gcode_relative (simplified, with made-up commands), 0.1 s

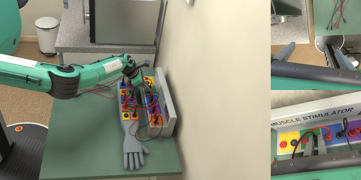R 762 130 100, 65 13 -75, 22 -98 1, 11. L 321 329 411, 0 0 -100, 0 -100 0, 110. Camera 731 -821 931, -2 74 -67, 99 12 10

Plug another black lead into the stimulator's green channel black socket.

T1 G91 G1 X0.0 Y0.0 Z0.0 A0.0 B0.0 C0.0 S0.0
